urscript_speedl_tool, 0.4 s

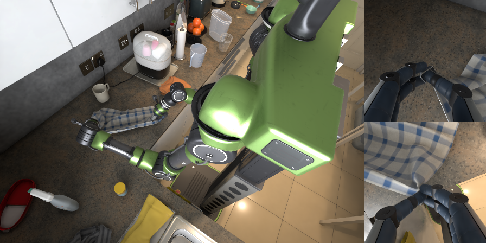R -62 868 567, -19 97 13, 77 7 63, 0, tips 0 -6 144, 12 0 145, -12 4 147. L -434 868 449, -58 81 12, 25 4 97, 0, tips 0 3 144, 12 -5 147, -12 -4 145. Base. Camera 1903, 7 84 54, 100 -9 0

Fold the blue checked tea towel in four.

speedl(in_tool([-0.105, -0.028, 0.057, 0.00, 0.03, -0.10]), a=5) # right
rq_move(255) # right
set_thumb([0.000, 0.000, 0.000]) # right
set_index([0.000, 0.000, 0.000]) # right
set_middle([0.000, 0.000, 0.000]) # right
speedl(in_tool([-0.089, -0.079, 0.040, 0.01, -0.11, 0.06]), a=5) # left
rq_move(255) # left
set_thumb([0.000, 0.000, 0.000]) # left
set_index([0.000, 0.000, 0.000]) # left
set_middle([0.000, 0.000, 0.000]) # left
set_base([0.000, 0.000, 0.000])
